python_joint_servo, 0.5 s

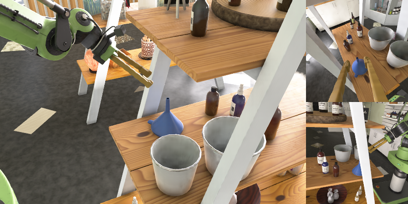R joints -32 -2 129 -41 61 63, 603 169 211, 70 -25 -67, -34 -94 -1, 46. Torso joints 103. Camera 310 -554 656, 33 75 -57, 91 -40 -1
arm.servo_j([-0.551, -0.028, 2.258, -0.723, 1.073, 1.093])
arm.gripper.move(0.046)
torso.move(0.103)

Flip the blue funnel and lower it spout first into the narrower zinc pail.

arm.servo_j([-0.550, -0.032, 2.249, -0.721, 1.073, 1.092])
torso.move(0.053)
